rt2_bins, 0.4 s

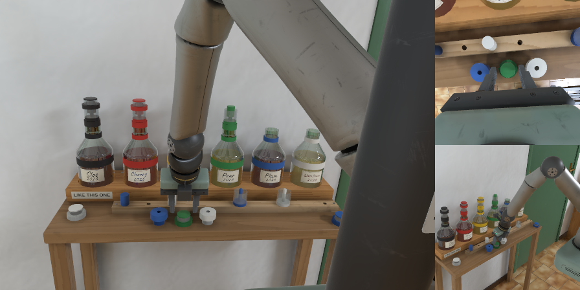R 503 241 787, 34 -1 -94, -3 -100 0, 46. Base. Camera -205 273 1228, 92 -14 -35, -13 -99 6

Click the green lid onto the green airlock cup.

0 128 128 114 128 128 128 148 128 128 128
